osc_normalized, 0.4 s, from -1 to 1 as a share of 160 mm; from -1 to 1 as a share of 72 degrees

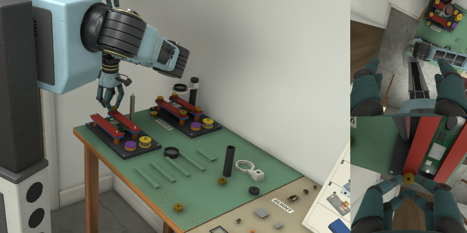R 403 53 70, 0 0 -100, -100 3 0, 18, tips 19 -17 130, 19 17 130, -19 5 131, -19 -5 131. L 397 108 438, 0 0 -100, 0 -100 0, 112, tips 19 66 131, 19 -66 131, -19 -66 131, -19 66 131. Base. Camera -736 -825 759, 79 42 -45, 50 -86 8

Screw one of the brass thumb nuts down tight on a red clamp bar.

[0.073, -0.057, -0.001, 0.005, 0.001, -0.644, 0.93, 0.000, 0.000, 0.000, 0.000, 0.000, 0.000, 0.000, 0.000, 0.000, 0.000, 0.000, 0.000, 0.000, 0.000, 0.000, 0.000, 0.000, 0.000, -1.00, 0.000, 0.000, 0.000, 0.000, 0.000, 0.000, 0.000, 0.000, 0.000, 0.000, 0.000, 0.000, 0.000, 0.000, 0.000]
